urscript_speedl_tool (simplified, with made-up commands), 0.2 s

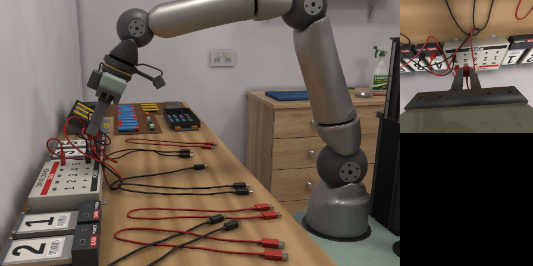R -222 206 835, -42 90 -9, 21 0 -98, 15. Camera 335, 0 25 97, 100 0 0

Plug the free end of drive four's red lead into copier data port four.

speedl(in_tool([-0.119, -0.010, 0.113, -0.01, -0.70, 0.00]), a=5)
rq_move(255)
